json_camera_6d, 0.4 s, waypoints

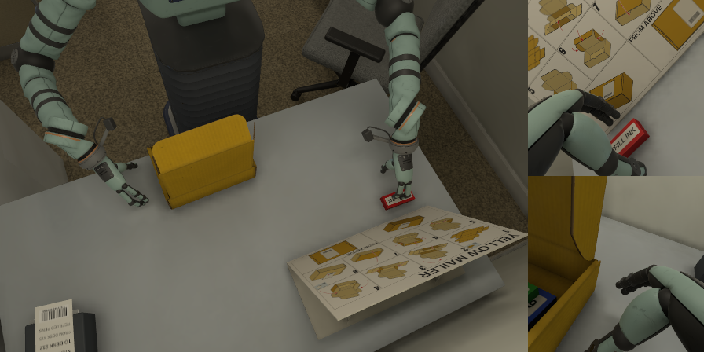R -311 18 940, 41 17 89, 36 87 -33, 81, tips 13 -11 103, 18 89 104, 4 90 105. L 325 18 972, -6 37 93, -34 -88 33, 60, tips 13 -3 105, 18 -76 105, 4 -76 105. Base. Camera 1760, 6 -37 -93
{"right": {"position": [-0.311, 0.018, 0.940], "rotation": [0.840, -0.455, -0.297, 0.355, 0.873, -0.333], "gripper": 0.081, "thumb": [0.013, -0.011, 0.103], "index": [0.018, 0.089, 0.104], "middle": [0.004, 0.090, 0.105]}, "left": {"position": [0.325, 0.018, 0.972], "rotation": [-0.937, 0.297, -0.184, -0.344, -0.879, 0.331], "gripper": 0.060, "thumb": [0.013, -0.003, 0.105], "index": [0.018, -0.076, 0.105], "middle": [0.004, -0.076, 0.105]}, "base": [0.000, 0.000, 0.000]}

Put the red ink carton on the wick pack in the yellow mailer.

{"right": {"position": [-0.311, 0.018, 0.940], "rotation": [0.839, -0.455, -0.297, 0.355, 0.873, -0.333], "gripper": 0.081, "thumb": [0.013, -0.011, 0.104], "index": [0.018, 0.089, 0.104], "middle": [0.003, 0.090, 0.106]}, "left": {"position": [0.367, 0.044, 0.978], "rotation": [-0.936, 0.302, -0.180, -0.348, -0.876, 0.335], "gripper": 0.060, "thumb": [0.013, -0.003, 0.105], "index": [0.018, -0.076, 0.105], "middle": [0.004, -0.075, 0.105]}, "base": [0.000, 0.000, 0.000]}
